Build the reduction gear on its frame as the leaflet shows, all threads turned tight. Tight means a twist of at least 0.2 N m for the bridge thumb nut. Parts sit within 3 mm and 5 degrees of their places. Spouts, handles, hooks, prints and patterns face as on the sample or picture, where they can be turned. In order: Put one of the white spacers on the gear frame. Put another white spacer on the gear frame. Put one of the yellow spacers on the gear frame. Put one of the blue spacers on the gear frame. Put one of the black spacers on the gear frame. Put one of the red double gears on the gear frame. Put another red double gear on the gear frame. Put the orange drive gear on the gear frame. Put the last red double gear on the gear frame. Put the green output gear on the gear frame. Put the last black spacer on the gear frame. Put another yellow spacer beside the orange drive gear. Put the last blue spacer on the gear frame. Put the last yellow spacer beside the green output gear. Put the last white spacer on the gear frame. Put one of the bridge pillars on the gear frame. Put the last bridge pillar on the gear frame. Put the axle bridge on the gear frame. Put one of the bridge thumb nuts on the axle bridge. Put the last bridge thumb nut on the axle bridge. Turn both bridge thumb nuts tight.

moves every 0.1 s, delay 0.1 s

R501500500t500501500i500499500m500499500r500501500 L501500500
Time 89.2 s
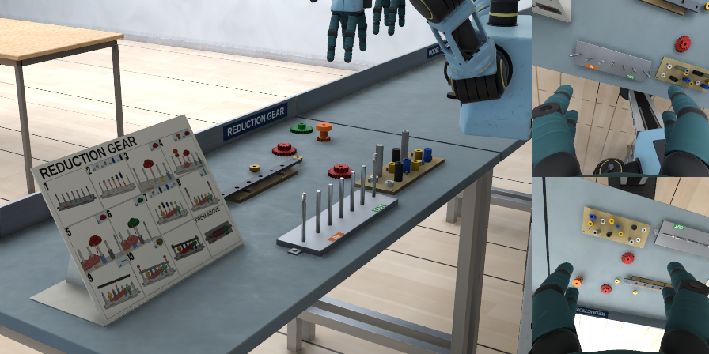C520 R576587769500600500466500406112t519434631i519566631m481566631r481434631e630547821 L543588694500600500534500594112t519566631i519434631m481434631r481566631e577548627

R501499500t500512500i500488500m500488500r500512500 L496500494
L488499486
Rt500511500i500489500m500489500r500511500 L476499475
R501499499t500511499i500490499m500490499r500510499 L466499465
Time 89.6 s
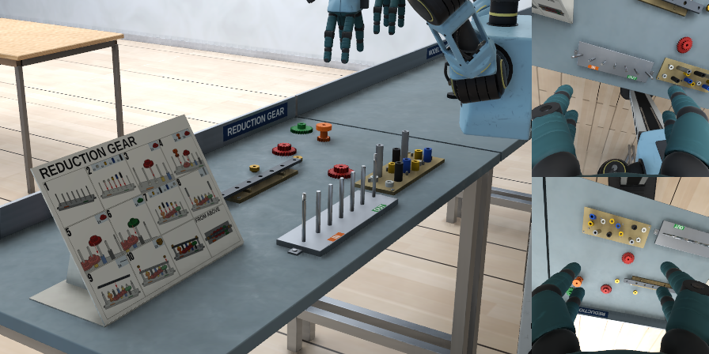C520 R576587769500600500466500406095t519445631i519556632m481556632r481444632e629547821 L541588691500600500534500594112t519566631i519434631m481434631r481566631e577549626

Rt500511500i500490500m500490500r500510500 L459500458
Rt500511500i500489500m500489500r500511500 L456500455
Rt500512500i500489500m500489500r500511500 L455500454
Rt500512500i500489500m500489500r500511500 L456500454
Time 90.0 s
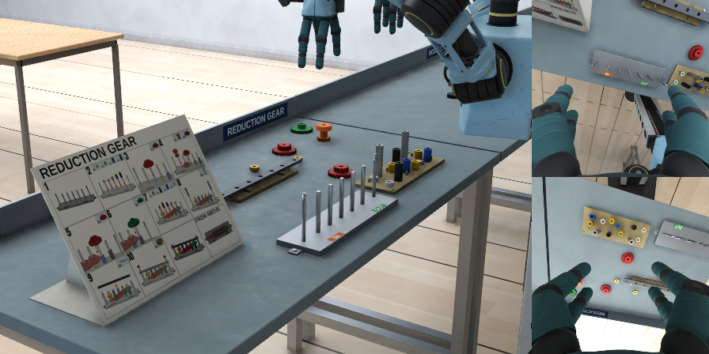C520 R575587768500600500466500406071t519458631i519544631m481544631r481456631e629547821 L526588677501600501534499594112t519566631i519434631m481434631r481566631e575554622

Rt500512500i500489500m500489500r500511500 L461500459
Rt500512500i500489500m500489500r500511500 L468500466
Rt500507500i500488500m500488500r500512500 L479499477
Rt500505500i500489500m500489500r500511500 L489499489
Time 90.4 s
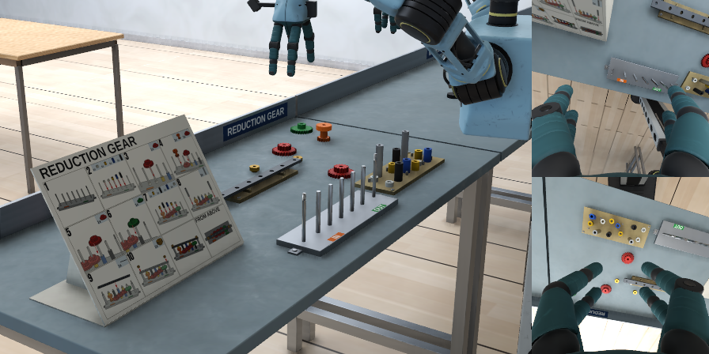C520 R575587768500600500466500406043t519473631i519532632m481532632r481468632e629547821 L512588663501600501534499594112t519566631i519434631m481434631r481566631e572557622

Rt500504500i500494500m500494500r500506500
Rt500503499i500497499m500497499r500503499
Rt500508498i500490497m500490497r500510497
Rt500501500i500498500m500498500r500502500
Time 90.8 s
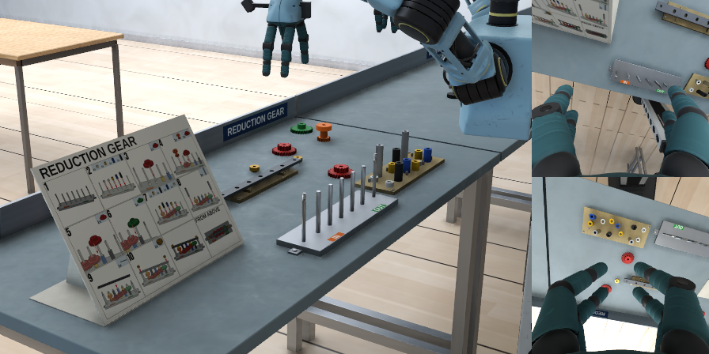C520 R576587768500600500466500406030t519477631i519524631m481524631r481476631e629547821 L510588661500600500534500594112t519566631i519434631m481434631r481566631e572557622

hold
Rt500497501i500503501m500503501r500497501 L502499500
R503499501 L503499501
hold
hold
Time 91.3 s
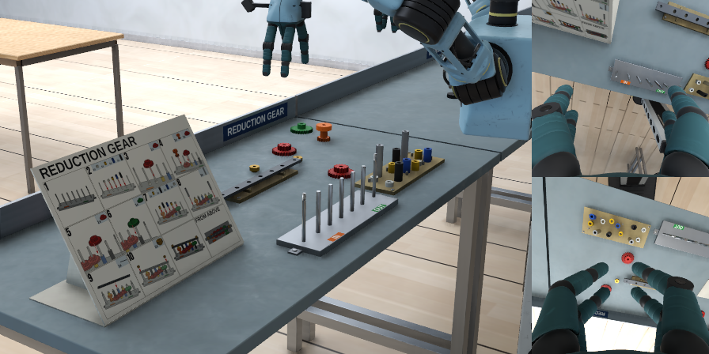C520 R576587768500600500466500406028t519478631i519522631m481522631r481478631e630547821 L510588661500600500534500594112t519566631i519434631m481434631r481566631e572557622

hold
hold
hold
B499504497
B498511491
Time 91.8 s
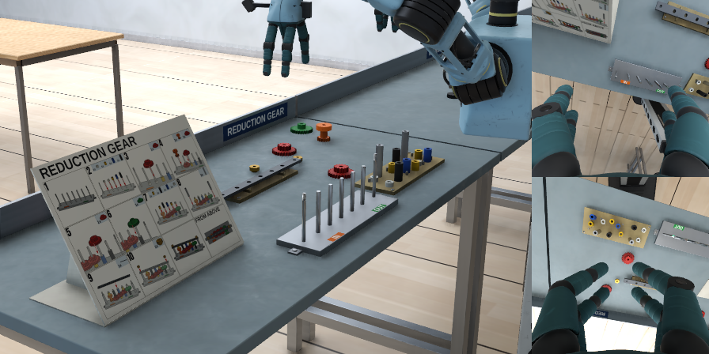C520 R576587769500600500466500406029t519478631i519523631m481523631r481477631e630547821 L510588661500600500534500594112t519566631i519434631m481434631r481566631e572557622

B498519484
L501500496 B497526479
B496533474
B495539468
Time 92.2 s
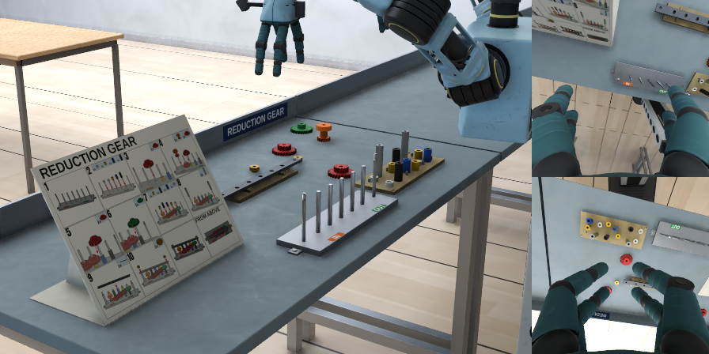C520 R577587764500600500461500408029t519478631i519523631m481523631r481477631e633547814 L506588660500600500538500592112t519566631i519434631m481434631r481566631e567557618

B495545463
B495550459
B494554455
B494558452
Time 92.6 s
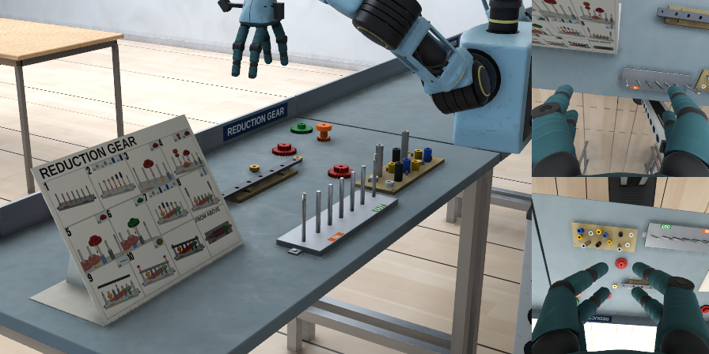C520 R578587751500600500451500413029t519478631i519523631m481523631r481477631e639547797 L496588656500600500549500587112t519566631i519434631m481434631r481566631e552557609

B494561450
B494563449
B493564447
B493565447
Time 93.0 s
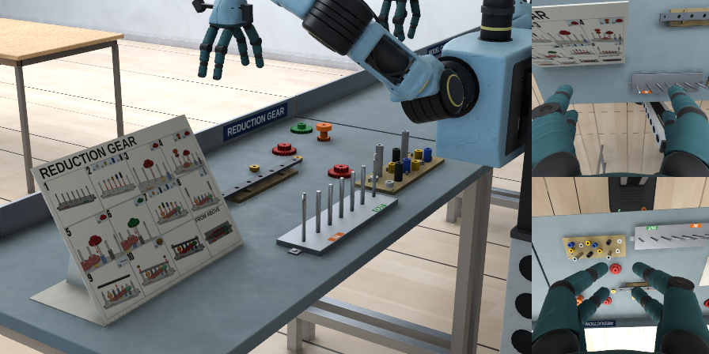C520 R577587735500600500439500421029t519478631i519523631m481523631r481477631e644547772 L481588653500600500561500579112t519566631i519434631m481434631r481566631e531557598

B494565447
B494564448
B494561450
B494558453
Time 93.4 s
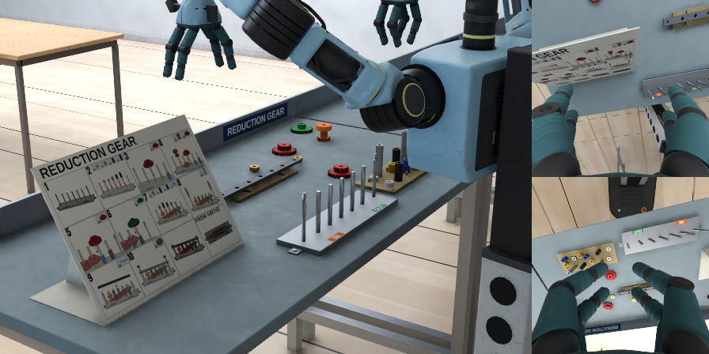C520 R573587719500600500427500432029t519478631i519523631m481523631r481477631e645547744 L466588653500600500573500568112t519566631i519434631m481434631r481566631e506557591

B494554456
B494549459
B495544463
B496538468
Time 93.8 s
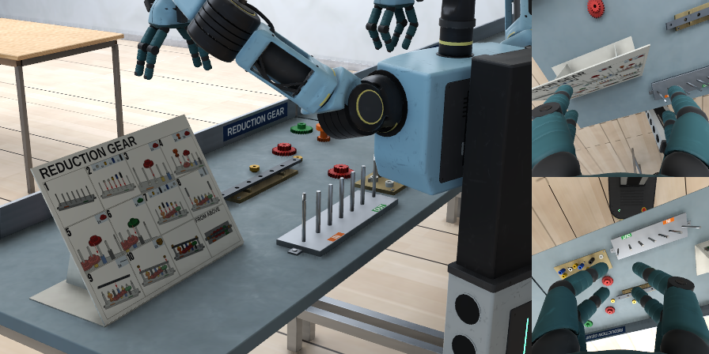C520 R568587706500600500419500442029t519478631i519523631m481523631r481477631e643547721 L454588654500600500581500559112t519566631i519434631m481434631r481566631e485557588

B496532474
B497525480
B498518485
B498511491
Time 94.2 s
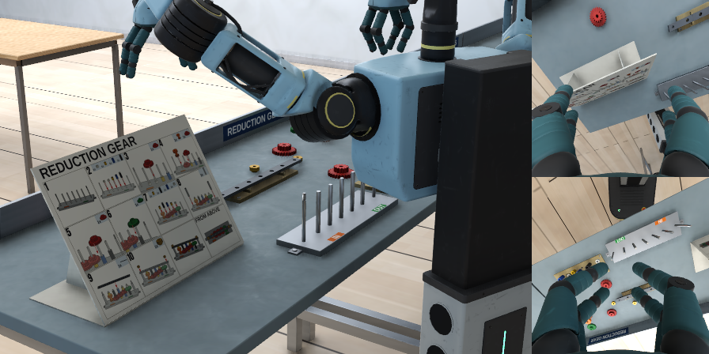C520 R565587699500600500415500448029t519478631i519523631m481523631r481477631e640548707 L447588656500600500585500552112t519566631i519434631m481434631r481566631e471557587

hold
hold
hold
hold
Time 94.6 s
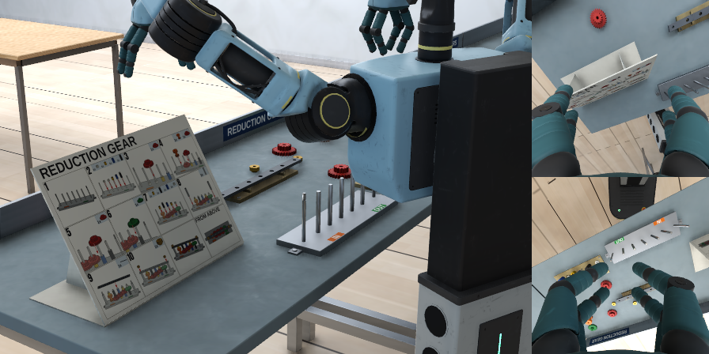C520 R565587698500600500414500449029t519478631i519523631m481523631r481477631e640548704 L446588656500600500586500552112t519566631i519434631m481434631r481566631e469557587

hold
hold
hold
R502500499
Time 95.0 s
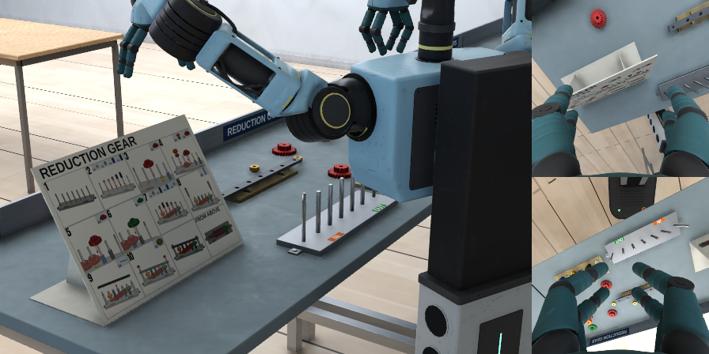C520 R565587698500600500414500449029t519478631i519523631m481523631r481477631e639547704 L446588656500600500586500552112t519566631i519434631m481434631r481566631e469557587

hold
hold
hold
R502507503500496500500
R502516508501492501500
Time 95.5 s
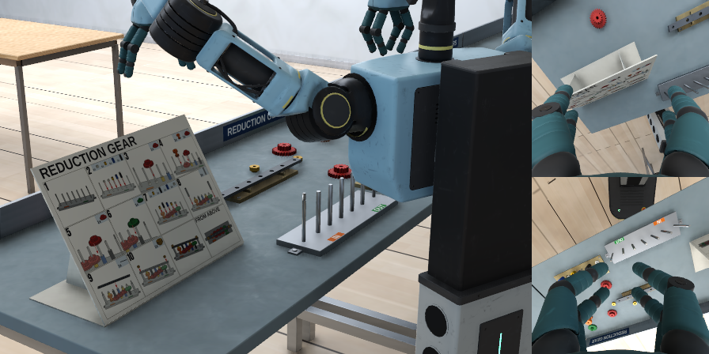C520 R565587698500600500414500449029t519478631i519523631m481523631r481477631e640547704 L446588656500600500586500552112t519566631i519434631m481434631r481566631e469557587

R503528515502487501500
R504535520502483502500
R504540522502480502500e509520514
R505541522502479502500e510520513
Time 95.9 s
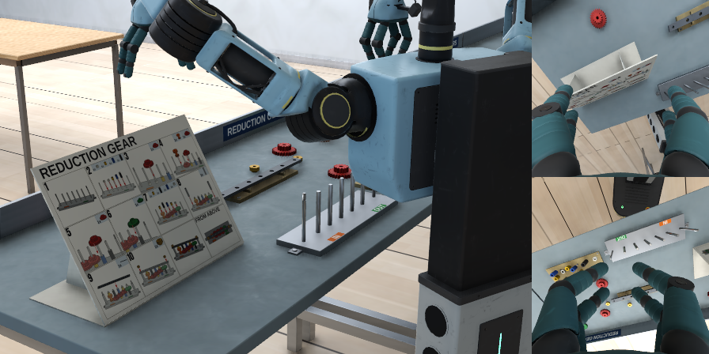C520 R565595702499600501422500437029t519478631i519523631m481523631r481477631e641552708 L446588656500600500586500552112t519566631i519434631m481434631r481566631e469557587

R505542522502479502500e510521513
R505542521502479502500e510523513
R505543522502479503500e510524512
R505542522502479503500
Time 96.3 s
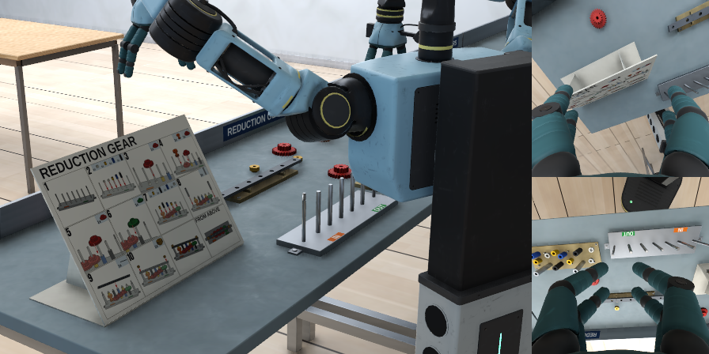C520 R566610711496600502441500419029t519478631i519523631m481523631r481477631e645560713 L446588656500600500586500552112t519566631i519434631m481434631r481566631e469557587

R505542522502479503500
R505542522502479503500
R506543522502479503500
R506542522501480503500e508522506
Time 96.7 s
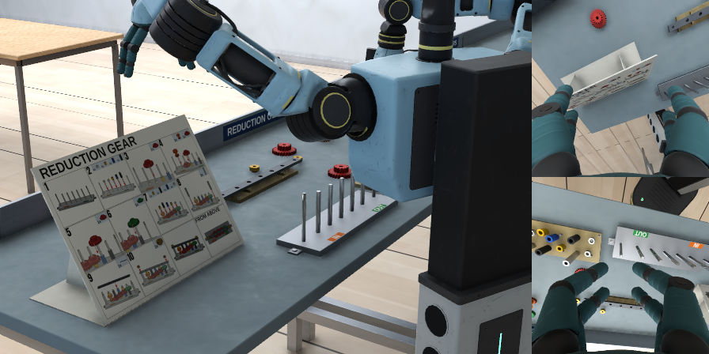C520 R567626719492600503464500407029t519478631i519523631m481523631r481477631e648569717 L446588656500600500586500552112t519566631i519434631m481434631r481566631e469557587

R506543522501480503500e507520505
R506542522501480503500e506519504
R506542522501479503500e506519504
R507542522501479503500e504519504
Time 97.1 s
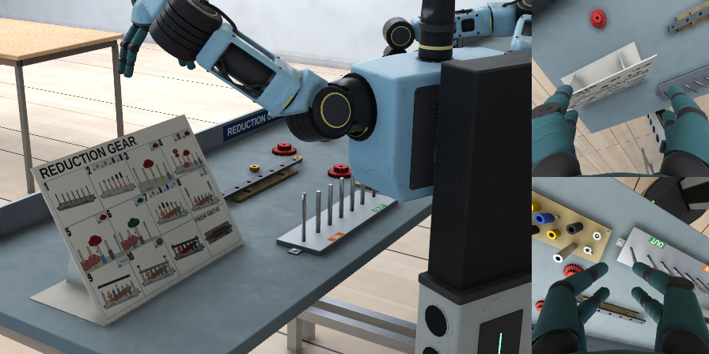C520 R569641727488599501489499401029t519478631i519523631m481523631r481477631e651576719 L446588656500600500586500552112t519566631i519434631m481434631r481566631e469557587

R507542523501480503500
R507540522501481503500
R506534518500483503500
R504526514500487502500
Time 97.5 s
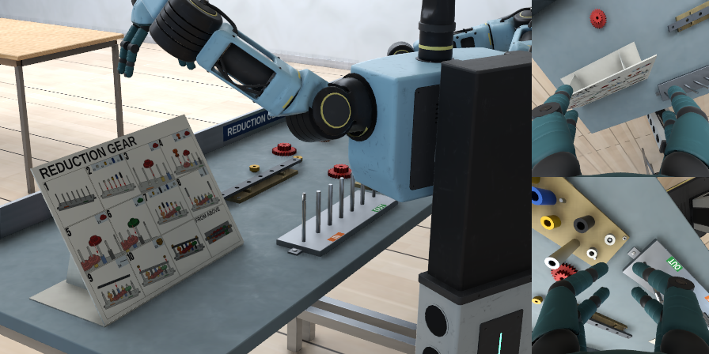C520 R571657735485599497515499401029t519478631i519523631m481523631r481477631e652583720 L446588656500600500586500552112t519566631i519434631m481434631r481566631e469557587

R503515508500492502500
hold
hold
hold
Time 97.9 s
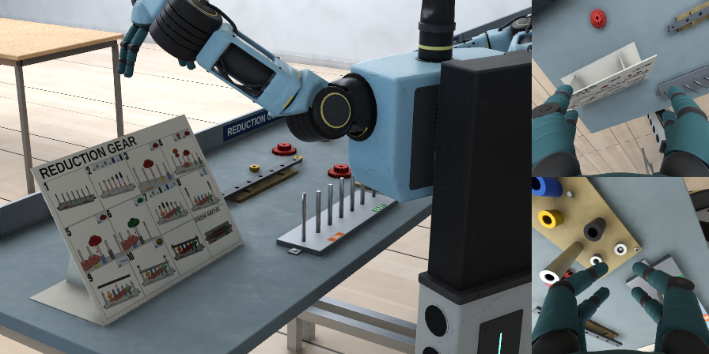C520 R572664739483598495527499404029t519478631i519523631m481523631r481477631e652587721 L446588656500600500586500552112t519566631i519434631m481434631r481566631e469557587

hold
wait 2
R499499500
hold
R500499499
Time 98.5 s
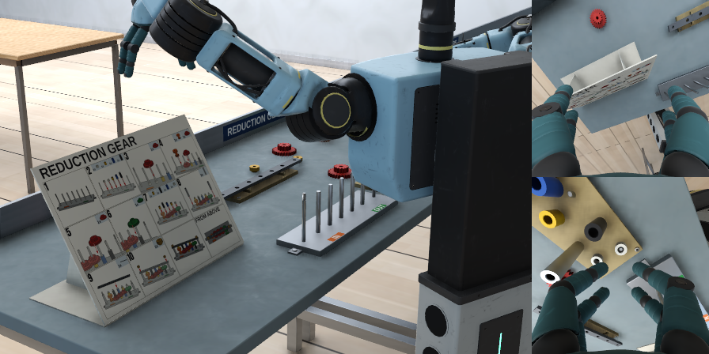C520 R572664739483598495527500404029t519478631i519523631m481523631r481477631e652587721 L446588656500600500586500552112t519566631i519434631m481434631r481566631e469557587

hold
hold
hold
R501510499
R501521498
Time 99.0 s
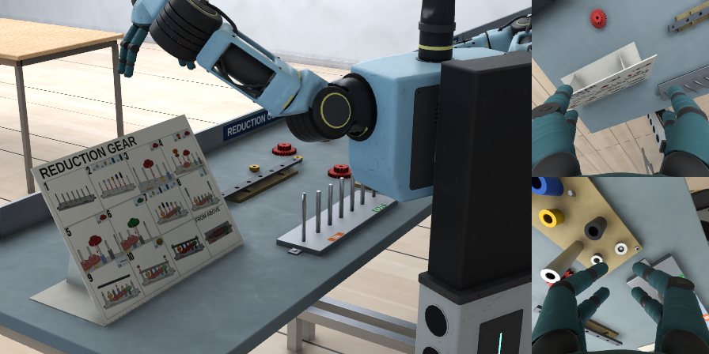C520 R572664739483598495527500404029t519478631i519523631m481523631r481477631e652587721 L446588656500600500586500552112t519566631i519434631m481434631r481566631e469557587

R502529498501500499500e493507504
R502530498e492505504
R501525499e492507504
R501519499e494508503
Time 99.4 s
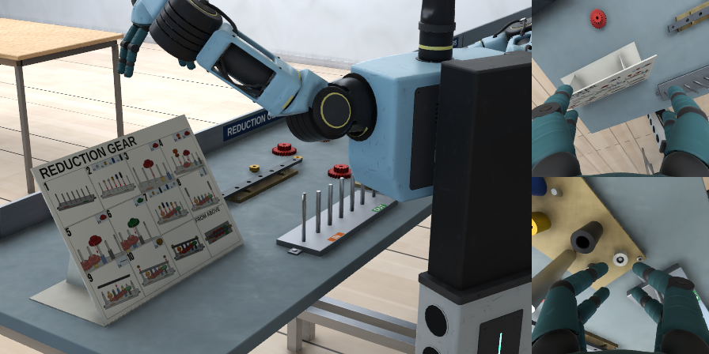C520 R572673738484599496527500404029t519478631i519523631m481523631r481477631e650589722 L446588656500600500586500552112t519566631i519434631m481434631r481566631e469557587

R501511499e499507501
hold
hold
hold
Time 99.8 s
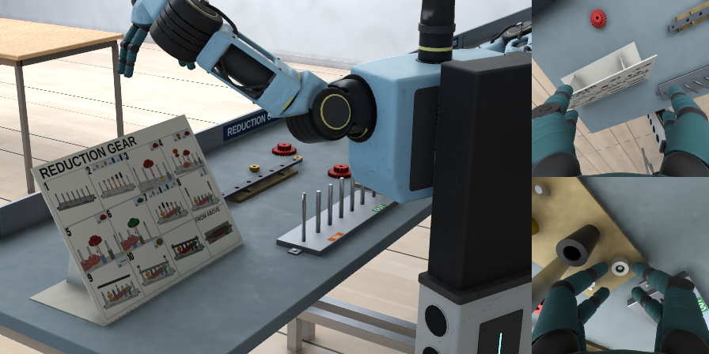C520 R572678738484599496527500404029t519478631i519523631m481523631r481477631e649591723 L446588656500600500586500552112t519566631i519434631m481434631r481566631e469557587

hold
R500501500t500505500i500490500m500490500r500510500
R499502500
Rt500505500i500495500m500495500r500505500
Rt500505500i500498500m500496500r500504500
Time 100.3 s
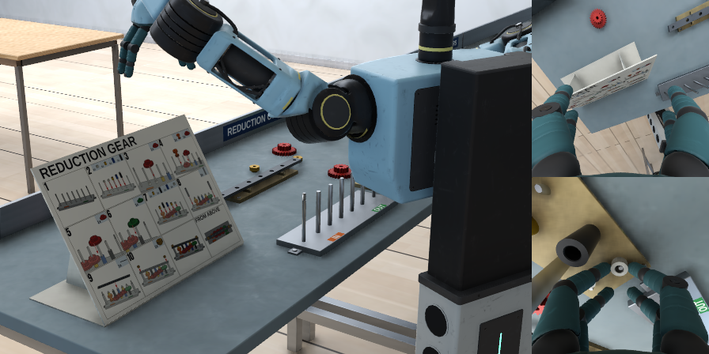C520 R572678738484599496527500404018t519481631i519516631m481515631r481485631e648591723 L446588656500600500586500552112t519566631i519434631m481434631r481566631e469557587

Rt500505498i500492497m500493497r500507497
Rt500510496i500483493m500484493r500516493
Rt500514493i500476488m500479489r500521489
R501500499m500484492r500516492
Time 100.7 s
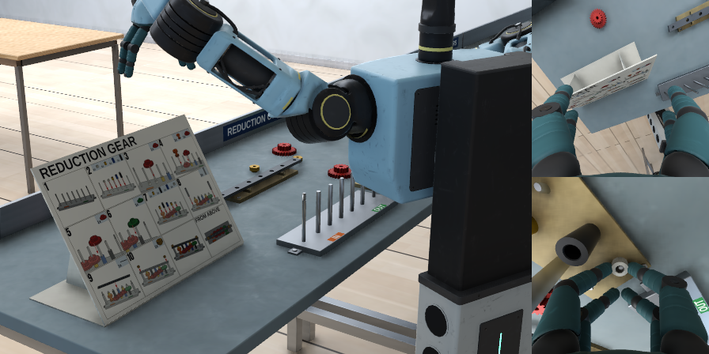C520 R572678738484599496527500404015t519484630i519515631m481506628r481494628e648591723 L446588656500600500586500552112t519566631i519434631m481434631r481566631e469557587

Rt500514495i500476489
R501498499t500513495
R501488499
R501477499500498500500
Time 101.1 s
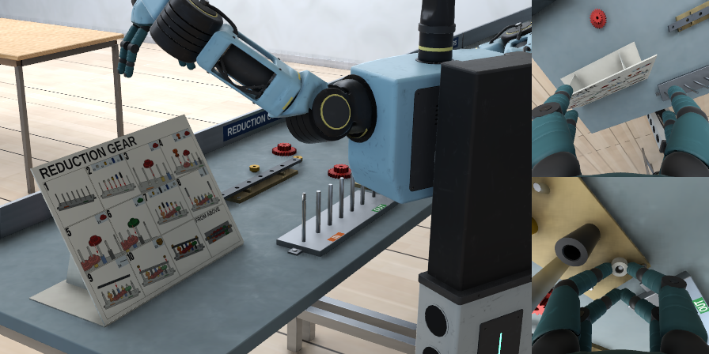C520 R572678738484599496527500404014t519484630i519514631m481506628r481494628e648591723 L446588656500600500586500552112t519566631i519434631m481434631r481566631e469557587

R500465498500496500500
R500457497500493500500
R499453494500492500500
R497453492499491500500e502484497
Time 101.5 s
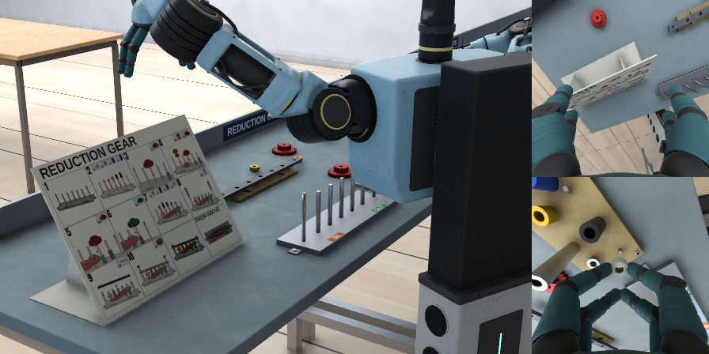C520 R572665738484599495532501405014t519484630i519514631m481506628r481494628e651589722 L446588656500600500586500552112t519566631i519434631m481434631r481566631e469557587

R495455489499491500500e501482497
R492457485499490500500
R489463479500491500500
R484470473500491500500
